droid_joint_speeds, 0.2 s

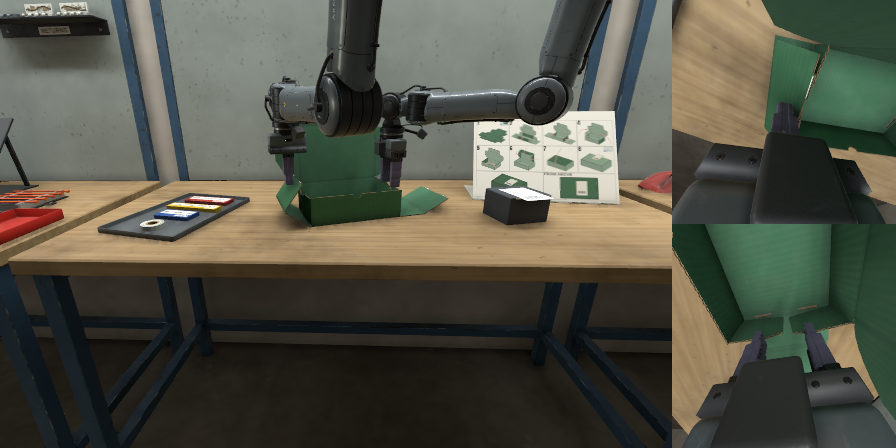R joints 2 -1 -25 91 -7 -92 -49, 408 -60 88, 1 0 -100, 99 -15 1, 56. L joints 4 -1 1 92 -13 -97 3, 459 232 113, 0 0 -100, -16 -99 0, 0. Torso joints 652. Base. Camera -443 521 323, 85 -40 -34, -43 -90 -2

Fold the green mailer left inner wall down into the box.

[0.00, 0.00, 0.00, 0.00, 0.00, 0.00, 0.00, 0.41, -0.05, 0.00, -0.33, 0.12, 0.08, -0.08, 0.24, 0.68, 0.000, 0.000, 0.000, 0.00]
